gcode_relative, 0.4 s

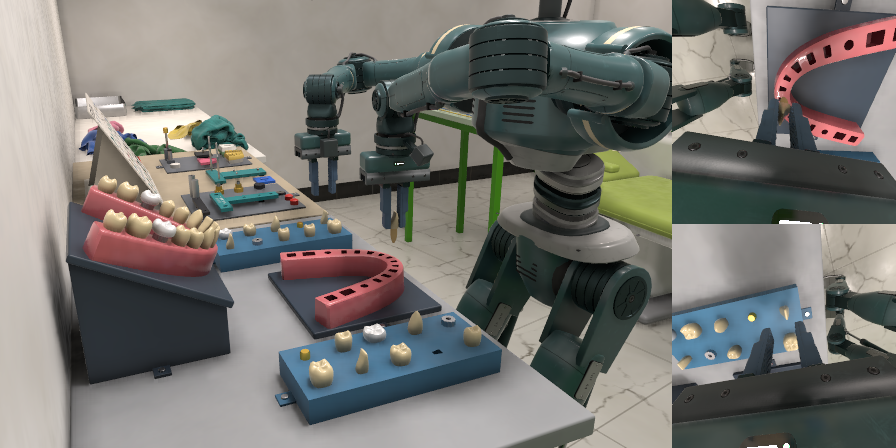R 358 -273 117, 0 0 -100, -100 -1 0, 28. L 338 12 130, 0 0 -100, 98 -18 0, 15. Base. Camera 799 886 469, -35 -88 -33, -92 38 -2

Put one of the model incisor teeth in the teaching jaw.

T1 G91 G1 X-0.5 Y-3.1 Z-22.0
T2 G91 G1 X-1.5 Y-0.7 Z-21.1 A-0.5 B0.2 C0.0 S9.9
